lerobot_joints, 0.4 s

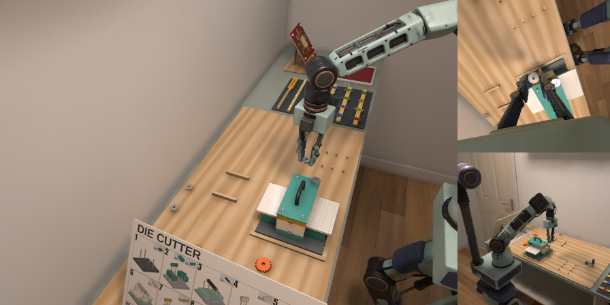R joints 64 44 74 111 -48 64 -49, 464 -76 992, 0 0 -100, -98 19 0, 24. Torso joints 376. Base. Camera 338 681 1657, 35 -67 -65, -90 -43 -4
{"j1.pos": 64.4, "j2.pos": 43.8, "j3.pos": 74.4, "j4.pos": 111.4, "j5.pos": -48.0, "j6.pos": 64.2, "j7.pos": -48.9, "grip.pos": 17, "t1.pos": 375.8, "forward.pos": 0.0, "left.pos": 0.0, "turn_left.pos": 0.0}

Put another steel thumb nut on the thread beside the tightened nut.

{"j1.pos": 58.2, "j2.pos": 46.1, "j3.pos": 75.9, "j4.pos": 110.3, "j5.pos": -50.0, "j6.pos": 66.0, "j7.pos": -52.5, "grip.pos": 0, "t1.pos": 376.5, "forward.pos": 0.0, "left.pos": -0.1, "turn_left.pos": 0.0}
